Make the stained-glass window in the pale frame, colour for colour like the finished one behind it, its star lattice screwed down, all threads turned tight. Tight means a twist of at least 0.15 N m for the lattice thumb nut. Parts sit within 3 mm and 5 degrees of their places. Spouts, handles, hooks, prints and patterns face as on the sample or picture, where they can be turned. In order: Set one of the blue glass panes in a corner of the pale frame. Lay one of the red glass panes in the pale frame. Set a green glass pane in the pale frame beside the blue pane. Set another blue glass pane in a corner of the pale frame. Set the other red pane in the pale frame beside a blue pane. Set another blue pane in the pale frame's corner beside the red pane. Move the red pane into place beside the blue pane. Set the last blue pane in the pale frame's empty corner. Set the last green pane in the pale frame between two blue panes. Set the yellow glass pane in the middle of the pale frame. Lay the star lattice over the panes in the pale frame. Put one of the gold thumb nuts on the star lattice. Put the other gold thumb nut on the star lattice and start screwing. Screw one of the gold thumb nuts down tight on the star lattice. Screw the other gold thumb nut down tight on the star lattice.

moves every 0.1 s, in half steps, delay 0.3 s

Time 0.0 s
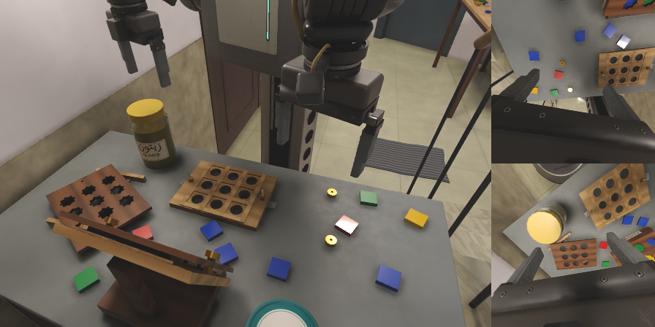C540 R444561396500600500576500435110e431464457 L522565331500600500424500565110e579481353

hold
B504500494
B513500479
R497502499 L496500498 B524499462
B529499454
R489504498 L488502496 B527499459
B516500475
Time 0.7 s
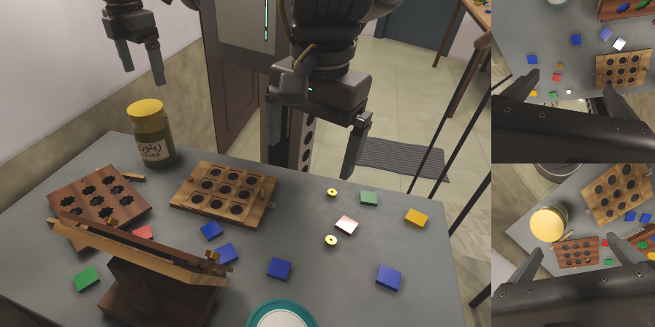C540 R440560397499600500574500432110e429464457 L516565328499600500426500568110e574481350

R509494506 L509496506
R516492506
L515496507
hold
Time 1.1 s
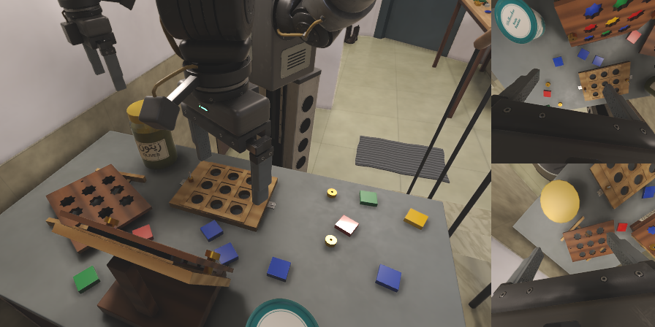C540 R422562397501600500566500425110e420464460 L490566321501600500434500575110e551481337

R491506497
hold
hold
hold
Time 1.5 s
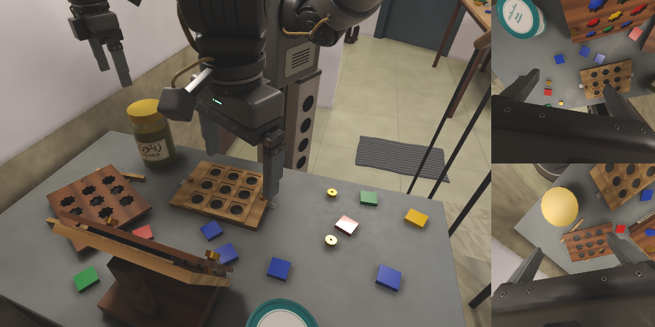C540 R425561398500600500567500425110e420464460 L493565323500600500433500575110e552481338

hold
hold
hold
L502500499
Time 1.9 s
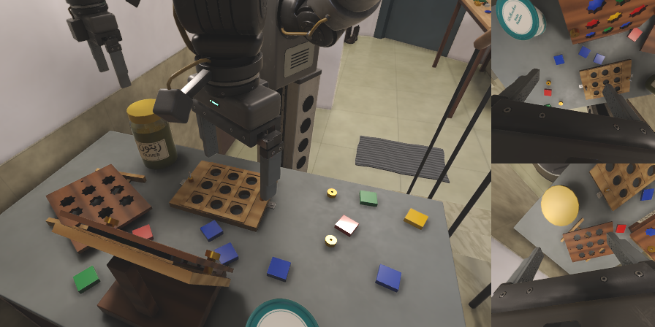C540 R425561398500600500566500425110e420464460 L493565323500600500433500575110e552481338

L508498497
L517496493499498503500
L524494488
L530494484498496504500e535500508
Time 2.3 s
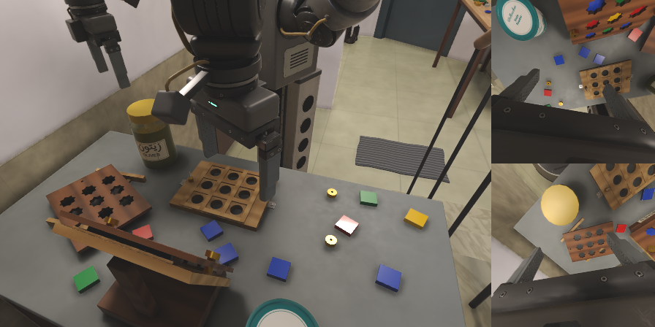C540 R424561398500600500566500425110e420464460 L493565322500600500434500575110e552481338

L538496481498496504500e541498510
L545496481499496506500e551504511
L551498482500496507500e558510511
L555502481501496509500e565516513
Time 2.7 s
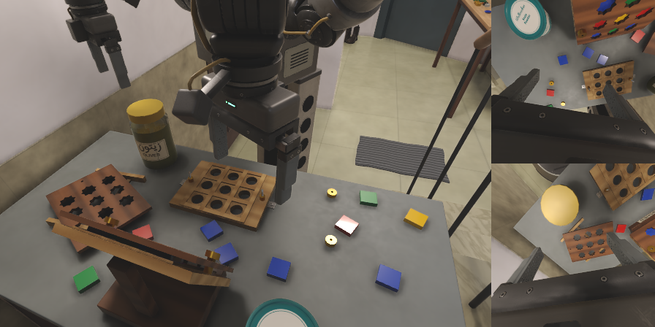C540 R424561398500600500566500425110e420464460 L498564320498600499432499573110e557482338

L561506482501496509500e571522514
L560512485502496510500e575530514
L559520491504498512500e575536514
L555528496505500514500e574544512
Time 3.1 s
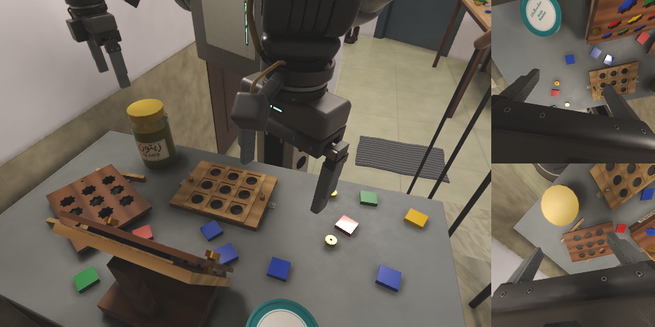C540 R424561398500600500566500425110e420464460 L509564316492600500430495571110e569483340

L552536501506502515500e574554512
L541542506506504515500e567564509
L529550514507508517500e561572507
L516558520508512519500e553580502
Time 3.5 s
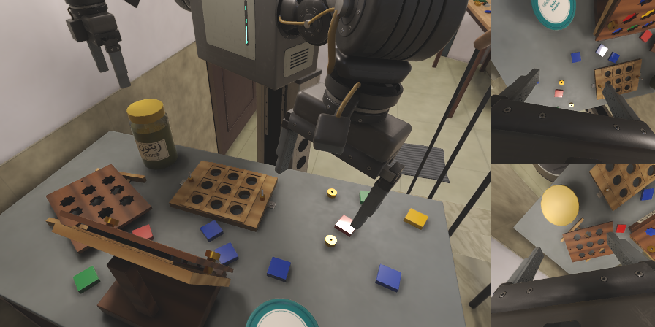C540 R424561398500600500566500425110e420464460 L520569314483598502430486570110e584491343

L501562526509516520500e542586498
L484564533509520520500e529588492
L469562539510524522500e518592487
L452560543509528523500e504596481
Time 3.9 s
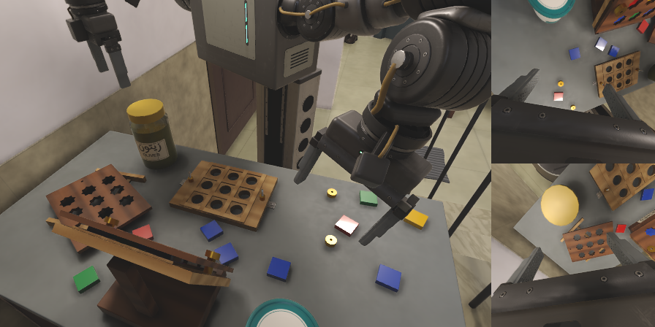C540 R424561398500600500566500425110e420464460 L526580317470595509438474574110e597506344

L438556548506532523500e487592475
L427550553503536522500e473586468
L421542558503538522500e463580467
L415532559500542522500e450574464
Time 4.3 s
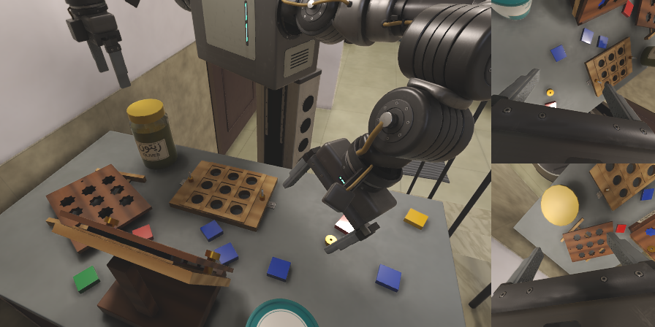C540 R424561398500600500566500425110e420464460 L519592325459588521457460581110e601524342

L411524562499544520500e438556460
L411514562494546519500e426544456
L416508561491548516500e422530462
L421506562489548515500e418520462
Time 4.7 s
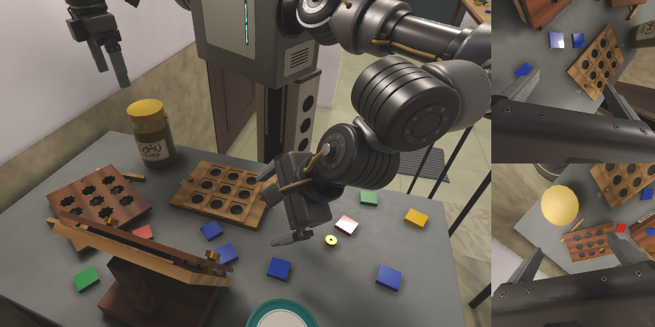C540 R424561398500600500566500425110e420463460 L502600336454581535487455588110e594541336

L428500557488548514500e414506464
L437496553486546512500e418496469
L447494549485544510500e420484473
L455494544481542508500e422472476
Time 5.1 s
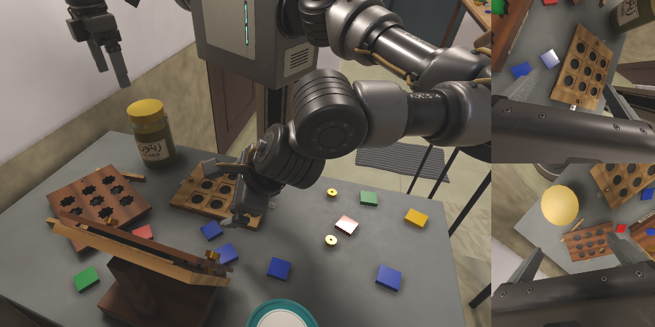C540 R424561398500600500566500425110e420464460 L485602349458579545522461589110e578548327

L462492536480540506500e426466481
L469492529482538505500e431462485
L477494523482534503500e436460486
L483494517481532501500e440460491
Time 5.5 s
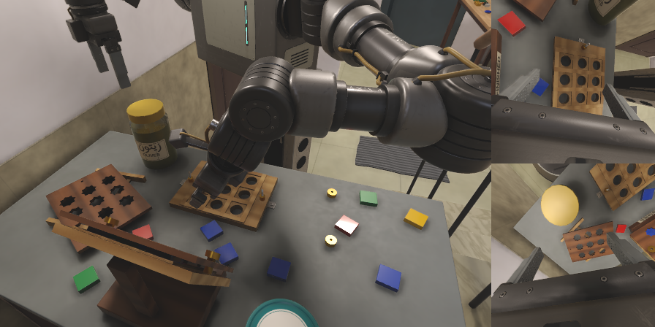C540 R424561398500600500566500425110e420464460 L475601358467582547551473582110e561545321

L486494512483528500500e448458495
L490494510484524501500e457460501
L492496506486520500500e462464502
L495494503488518501500e471466503
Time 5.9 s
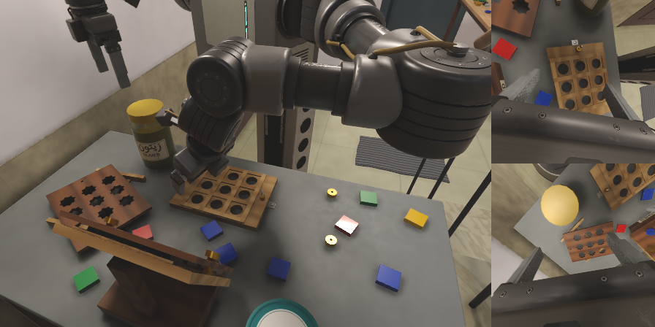C540 R424561398500600500566500425110e420464460 L470600362477587543570484570110e548537319

L496496501490514500500
L497496499492510498500
L497496499494506499500
Le496488501
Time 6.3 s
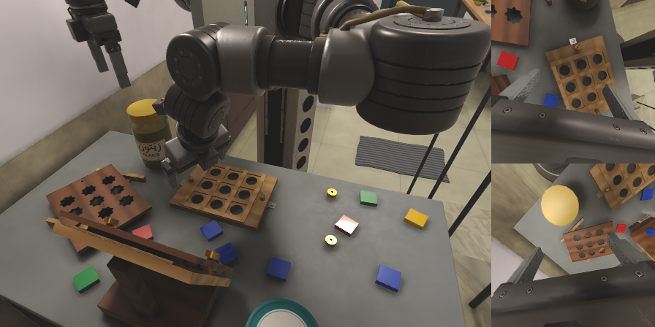C540 R424561398500600500566500425110e420464460 L469599363482591538579491560110e540530319

hold
hold
hold
L493510490489502495460
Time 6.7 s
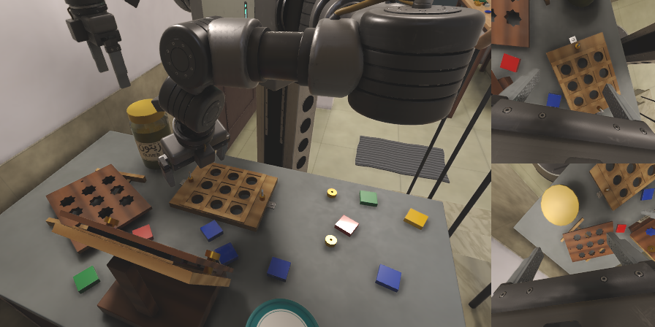C540 R424561398500600500566500425110e420464460 L468599363484592535582492557110e537527319

L484520480479502490460
L470530467473502489460
L464536462475500488460e425486511
L465538461475500488463e425474515
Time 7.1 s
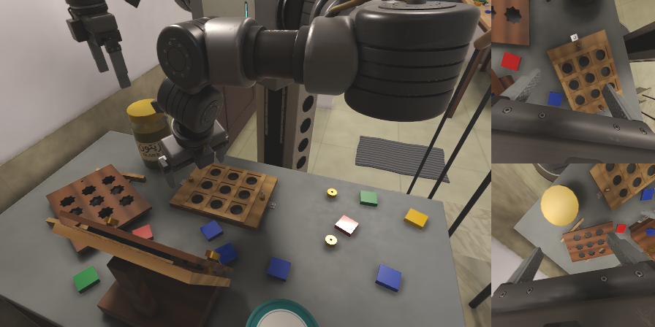C540 R425561398500600500566500425110e420464460 L468600362486594531582493557100e536526319

L470532465473502489500e424466521
L478524472473502489500e427468524
L485514479474500491500e437472525
L494508487483500493500
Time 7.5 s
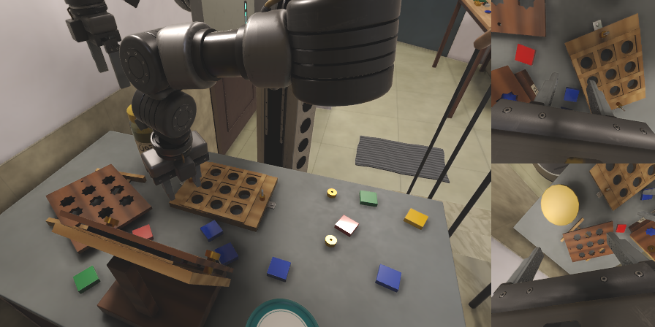C540 R424561398500600500566500425110e420464460 L461607355494599514582496557043e521523322

hold
hold
hold
hold
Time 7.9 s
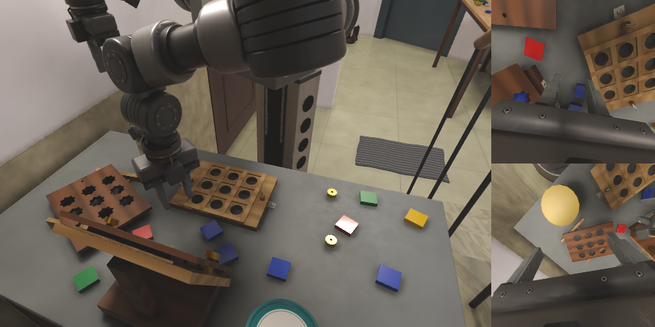C540 R424561398500600500566500425110e420464460 L458610351500600500582500557041e509518326

B500500503
B499500511
L500500500 B498500524
B498500538
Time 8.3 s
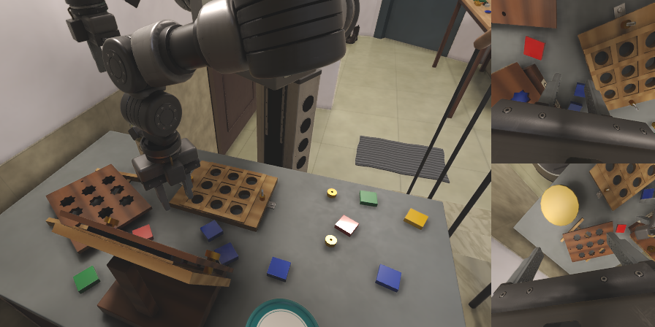C540 R424561398500600500567500425110e420464460 L459610351500600500582500557041e509517326

R506498498 L504500499 B497500551
L503500498 B496500561
R503500498 B495500567
L503498501 B495500573
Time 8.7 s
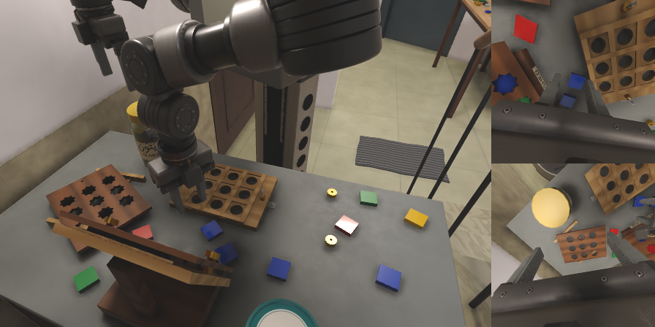C540 R431561392500600500572500431110e421464455 L469610348500600500577500563041e518517327

B495500577
B495500579
B495500579
B495500576
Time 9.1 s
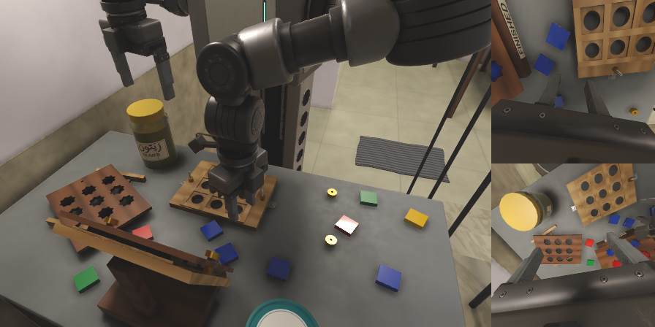C540 R451561379500600500585500447110e428464440 L497610343500600500563500578041e547517332

B495500571
B495500564
B496500554
B496500542
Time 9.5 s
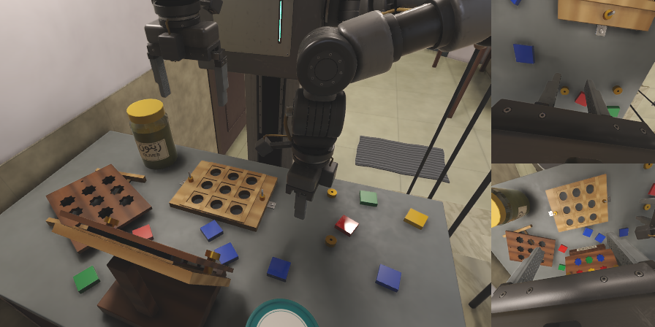C540 R475561369500600500594500467110e439464423 L527610345500600500544500590041e580517346

R496500501 L497500499 B497500529
B498500516
L494500499
hold
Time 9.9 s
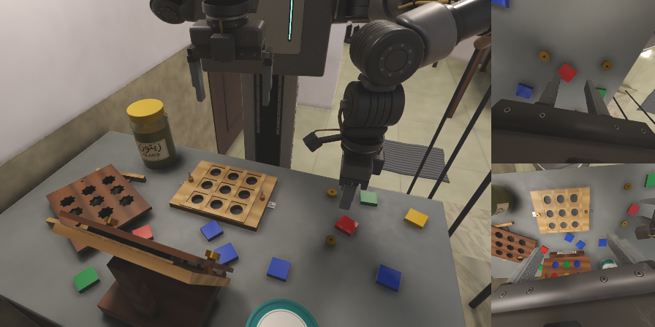C540 R492561367500600500598500481110e449464414 L547610350500600500530500595041e601517360

R497500499 L497500499
hold
hold
hold
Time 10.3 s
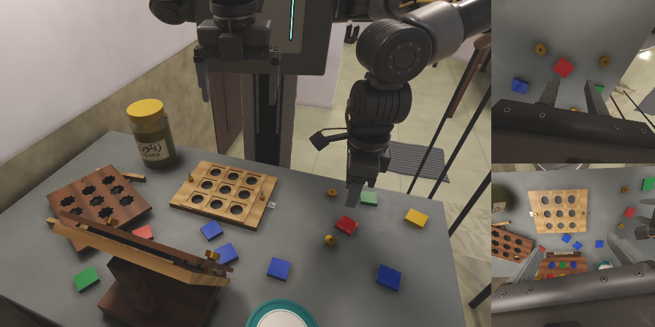C540 R493561367500600500599500483110e451464412 L549610351500600500529500596041e604518363

hold
R494516495500510500460 L499508496500514500500
R489534488500522500460 L500516490500526500500
R482558478500528500460 L500526483500532500500
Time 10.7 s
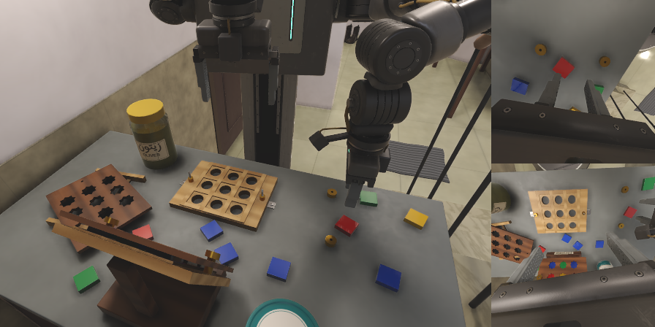C540 R493561367500600500599500483110e451464413 L549610351500600500529500596041e604518363

R476574468500528500460 L498530480500534500500
R470588465500528500460 L499530481500534500500
R470592465500528500469 L500526483500534500500
R470596465498528501500e478576440 L501522487498532501500
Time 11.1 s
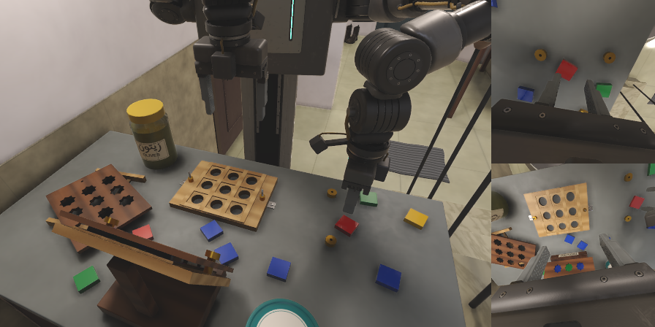C540 R491567365500600500596500471087e450467408 L549613349500600500542500591041e603519362

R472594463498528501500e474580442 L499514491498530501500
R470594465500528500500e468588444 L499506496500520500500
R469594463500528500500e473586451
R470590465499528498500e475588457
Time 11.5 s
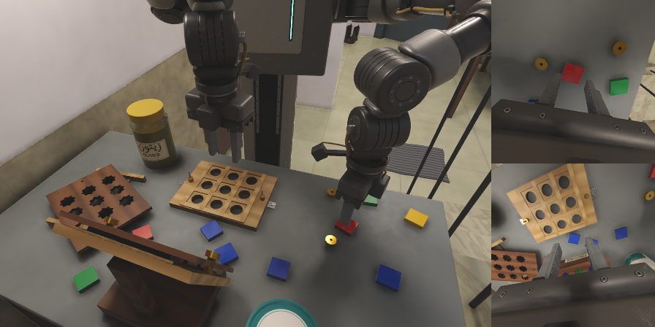C540 R485588356500600500587500451042e447480397 L549619346500600500564500577041e601523361

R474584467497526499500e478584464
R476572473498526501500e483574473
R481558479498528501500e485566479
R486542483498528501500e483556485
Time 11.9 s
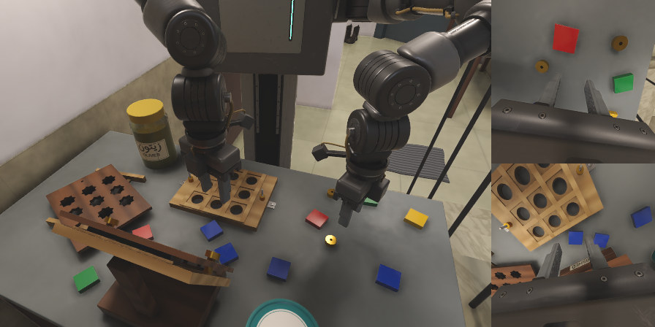C540 R479607349500600501576500434042e442498386 L549619345500600500569500572041e601523361

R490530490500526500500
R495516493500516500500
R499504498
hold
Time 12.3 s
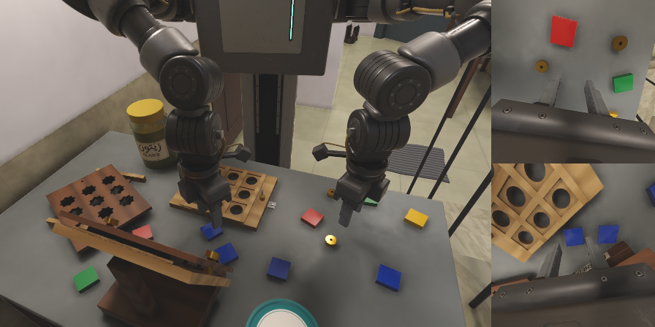C540 R475618345500600500562500421042e438512382 L549619345500600500569500572041e601523361

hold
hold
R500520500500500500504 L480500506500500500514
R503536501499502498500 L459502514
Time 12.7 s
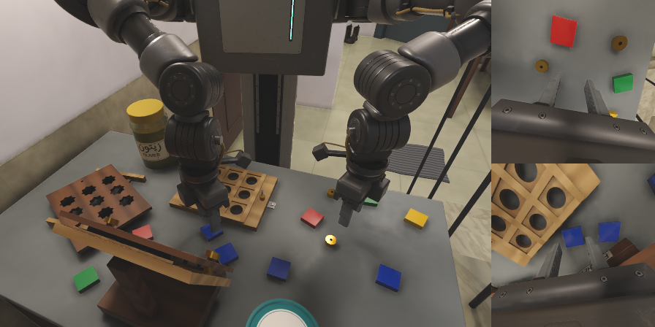C540 R475619344500600500558500418042e437515381 L549619345500600500569500572041e601523361

R501542502 L434506521500498500500e441502485
R498532501 L424512524
R500518500 L433522522500498500500
L449532518498498501500
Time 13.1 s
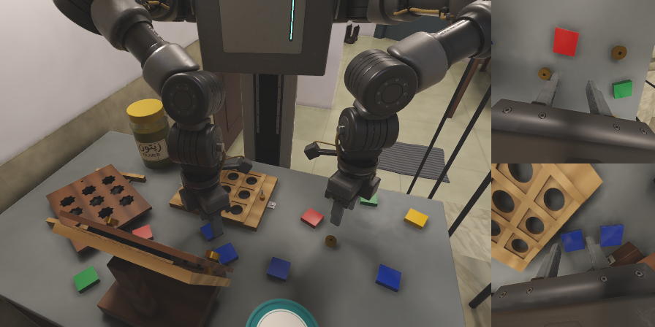C540 R475624344500600500557500418046e438518380 L544619347500600500569500572054e598523360

L475534510
R501500502 L492528503
L500516500
hold
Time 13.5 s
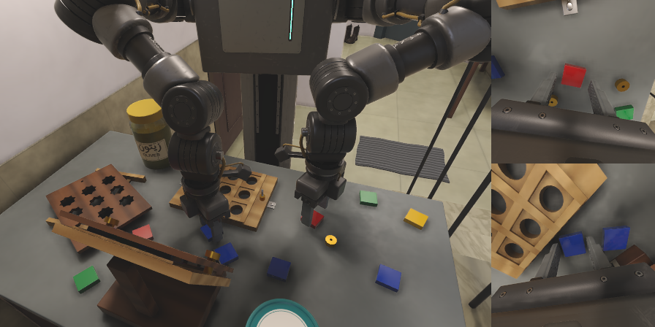C540 R475627344500600500557499418046e438521380 L531624351500600500568500573055e586526357

hold
hold
R500500500500500500460
R500500500500500500460
R500500500500500500460
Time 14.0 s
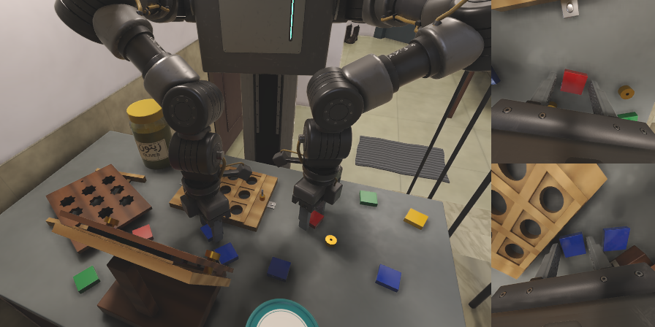C540 R475627344500600500557499418046e438521380 L531627351500600499568501574055e584529357

R500500500500500500461
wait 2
R500490500500502500500
R498472501500508500500
R493454515500524500500
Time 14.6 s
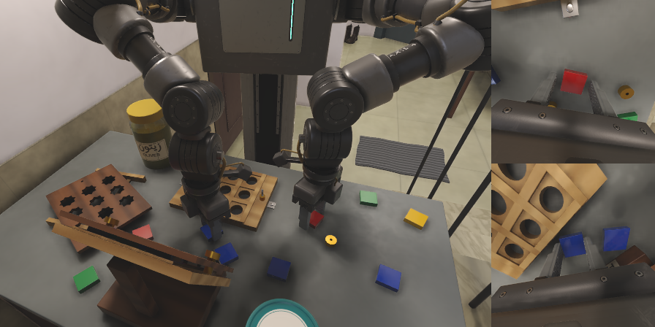C540 R475627344500600500557500418037e438521380 L531627351500600499568501574055e585529357

R482444537500548500500
R471454559501566502500
R461474573501578502500
R462494575500580500500 L500500500
